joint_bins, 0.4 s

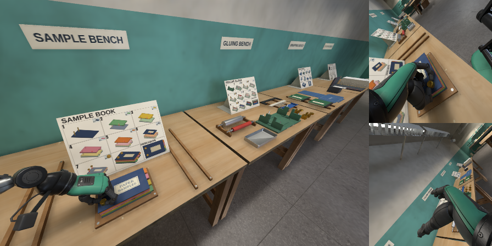R joints 45 78 66 144 81 -104 123, 202 -319 1459, 90 44 8, 41 -89 20, 96, tips 15 -12 123, 21 106 124, 4 106 125, -13 107 122, -28 104 102. L joints 81 84 -95 118 108 -44 -50, 389 244 867, 1 -1 -100, -35 94 -1, 2, tips 8 -34 107, 27 -59 108, 6 -45 69, -10 -41 62, -21 -40 56. Torso joints 262. Base. Camera 139 -9 1337, 85 -9 -53, -10 -100 1

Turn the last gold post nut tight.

128 128 128 128 128 128 128 255 128 128 128 128 128 128 128 128 128 128 128 128 128 128 128 128 128 128 128 128 128 128 18 125 138 130 131 118 131 128 128 128 128 128 128 128 128 128 128 128 128 128
